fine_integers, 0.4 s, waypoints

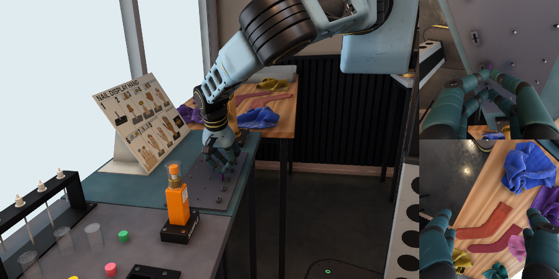R 462 -401 1118, 0 0 -100, 67 74 0, 112, tips 19 -66 131, 19 66 131, -19 66 131, -19 -66 131. L 369 295 891, 3 -26 -97, 99 13 0, 0, tips 18 6 130, 19 -6 131, -19 -6 130, -19 4 130. Base. Camera -27 976 1275, 51 -78 -36, -85 -52 -7
46236,-40111,111793,-11339,-29282,-36,11170,1857,-6586,13115,1857,6570,13121,-1857,6570,13121,-1857,-6571,13121,36894,29549,89140,19319,22095,-2581,0,1825,630,13025,1857,-565,13059,-1857,-597,13016,-1857,405,13034,0,0,0

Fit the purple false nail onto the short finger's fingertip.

46251,-40178,111766,-11289,-29337,47,11170,1857,-6583,13117,1857,6567,13123,-1857,6567,13123,-1857,-6567,13123,36922,29447,89897,19319,22094,-2581,0,1828,-1256,11890,1857,2264,11100,-1857,2104,11163,-1857,-2411,11092,30,23,2
